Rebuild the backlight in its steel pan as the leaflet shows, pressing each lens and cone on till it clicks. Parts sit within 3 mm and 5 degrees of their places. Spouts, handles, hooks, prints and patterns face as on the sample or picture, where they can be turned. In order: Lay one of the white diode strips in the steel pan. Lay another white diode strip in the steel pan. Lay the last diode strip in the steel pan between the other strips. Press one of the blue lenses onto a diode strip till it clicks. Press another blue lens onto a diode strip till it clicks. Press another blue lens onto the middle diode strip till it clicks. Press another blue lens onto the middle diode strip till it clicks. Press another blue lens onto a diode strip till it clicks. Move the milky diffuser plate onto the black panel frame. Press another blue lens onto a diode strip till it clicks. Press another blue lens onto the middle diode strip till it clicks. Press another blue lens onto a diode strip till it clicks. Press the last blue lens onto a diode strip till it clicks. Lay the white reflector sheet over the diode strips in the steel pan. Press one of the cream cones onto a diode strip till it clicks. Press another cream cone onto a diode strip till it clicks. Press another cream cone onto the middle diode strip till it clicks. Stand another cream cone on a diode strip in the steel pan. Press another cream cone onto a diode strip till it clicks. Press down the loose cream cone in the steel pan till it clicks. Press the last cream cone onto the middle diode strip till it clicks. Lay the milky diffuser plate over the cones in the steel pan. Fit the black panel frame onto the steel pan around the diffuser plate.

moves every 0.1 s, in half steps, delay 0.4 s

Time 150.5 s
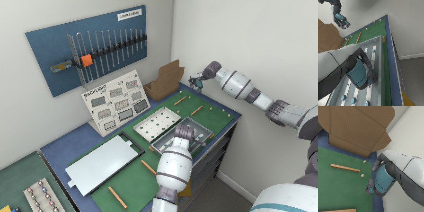C541 R569710538500600500457500590016t524533633i526583635m509554593e664676438 L546731426500600500466500406002t524458633i527429636m509444579e503704298

L500506500t503483492i503517490m500500501
L500512500t504479490i504520488
L500520500t503479490m500500499
L500526500m500500499
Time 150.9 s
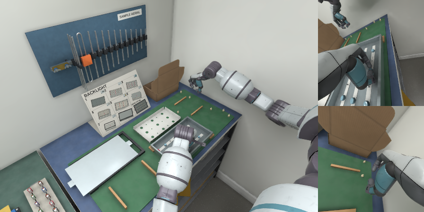C541 R569710538500600500457500590016t524533633i526583635m509554593e664676438 L546731426500600500466500406002t524458633i527428636m509444579e503704298

L500532500
hold
L498532500
hold
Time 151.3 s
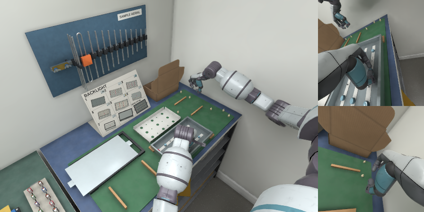C541 R569709537500600500457500590016t524533633i526583635m509554593e664676438 L546731426500600500466500406002t524458633i527428636m509444580e503704298

hold
L498518500
L498508500t503484493i503515492
L500504500t501495498i501506498
